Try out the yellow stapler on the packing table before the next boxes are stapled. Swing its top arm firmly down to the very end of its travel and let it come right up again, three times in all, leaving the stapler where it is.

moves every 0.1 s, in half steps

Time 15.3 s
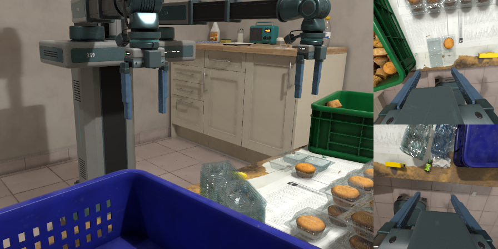C515 R478546443501600500423501436080e467483465 L590546508500600500423500436080e574483527

R500496502500500500460 L500496502
R510496504496500496460 L492496510
R524496510488500492460 L480496524
R540492517482500486500 L467496539
R554488521476500480500 L459496553
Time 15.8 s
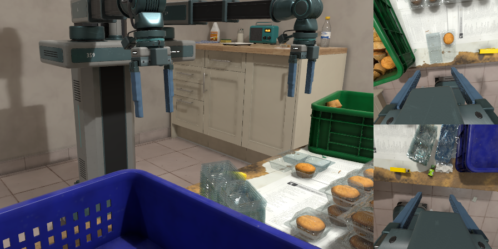C515 R484546445508599491423500436065e468483471 L585546514500600500423500436080e570483531

R562484521472500478460 L453496559
R564478523472500478460 L451496559
R562474521472500478460 L453496557
R562468521472500478460 L453496557
R562464523472500478500 L453496559
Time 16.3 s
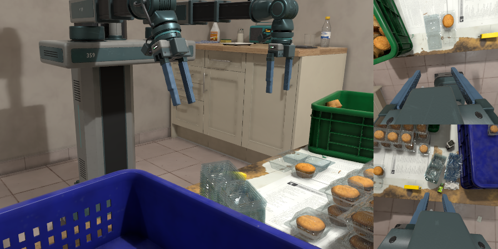C515 R501540450527590467423500436026e470483491 L573546529500600500423500436080e557483547

R562460523472500478500 L451496559
R562456523472500478500 L451496557
R562452523472500478500 L453496557
R560448523472500478500 L453496557
R560444525474500478500 L453496559
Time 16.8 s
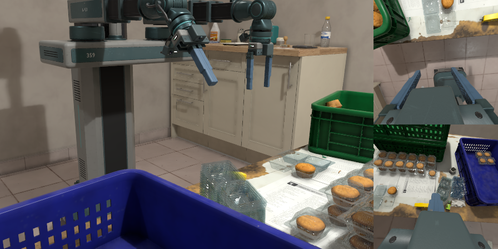C515 R517529456544572446423499437000e474483508 L560546545500600500423500436080e545483562

R552448521476500480500 L457496551
R540456517482500484500 L467496539
R524472510488498490500 L480496524
R510486506
L498498502
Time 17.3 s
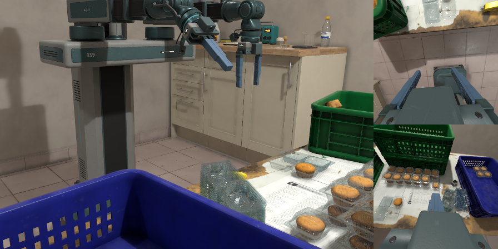C515 R525521459550561439423500436000e477483516 L554546552500600500423500436080e538483571

hold
hold
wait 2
R496496502 L498498502
hold
hold
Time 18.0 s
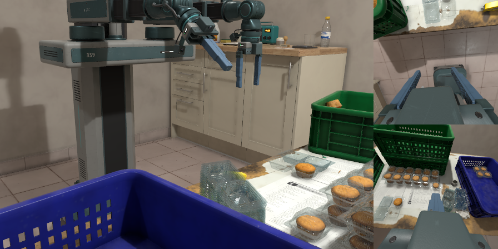C515 R525521459551560439423500436000e477483516 L554546552500600500423500436080e538483571

L498498502
hold
R498498502
R498504502e500506500 L498504502e500506500
R498512502e500516500 L498514502e500516500
R500522500e500526500 L500524502e500526500
R500532500e502536500 L500532500e500536500
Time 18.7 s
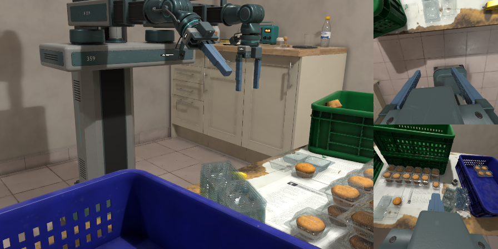C515 R525525459551560439423500436000e477486516 L554550552500600500423500436080e538486571

R498542502e502540500 L500542500e500540500
R498550502e502544498 L498552502e500544500
R498554502e504544496 L498556502e500544502
R500552502e504544496 L498556502e500544500
R500548502e502544500 L500554502e500544500
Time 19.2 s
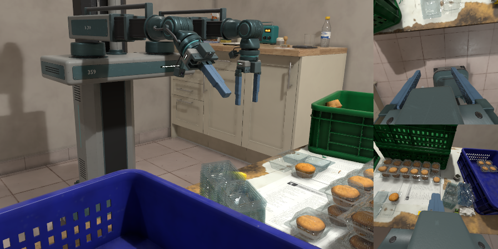C515 R525539459550562439423500436000e477498516 L554562552500600500423500436080e538498571

R498548502e502544500 L500556502e500544500
R498548502e500544500 L498556500e500544500
R498546500e500544500 L498554500e500544500
R500546500e500544500 L498554502e500544500
R500546502e502544500 L500554502e500544502
